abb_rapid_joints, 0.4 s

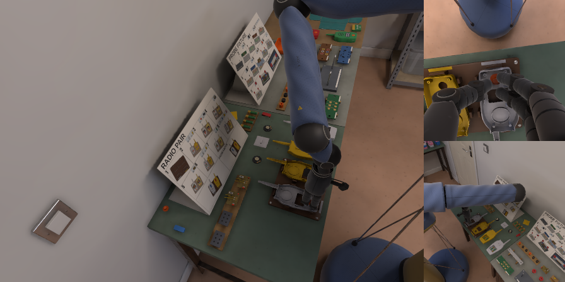R joints 75 30 -121 126 -65 -32 114, 422 -106 56, -1 1 -100, 36 93 0, 6, tips 0 -15 176, 15 13 178, -15 13 178. Torso joints 896. Base. Camera 541 371 979, 26 -57 -78, -96 -24 -15
MoveAbsJ [75.1,29.7,-120.9,126.1,-64.7,-32.3,113.9], vmax, fine, tool0;
g_MoveTo 5.9;
Set_thumb [0.0,-15.1,176.4];
Set_index [15.2,13.1,177.9];
Set_middle [-15.2,13.3,178.0];
Set_torso [896.0];
Set_base [0.0,0.0,0.0];

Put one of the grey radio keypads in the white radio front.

MoveAbsJ [78.9,26.2,-118.1,122.7,-66.8,-25.6,114.0], vmax, fine, tool0;
g_MoveTo 37.8;
Set_thumb [0.0,-31.1,176.4];
Set_index [15.2,29.1,177.9];
Set_middle [-15.2,29.3,177.9];
Set_base [0.0,0.1,0.0];
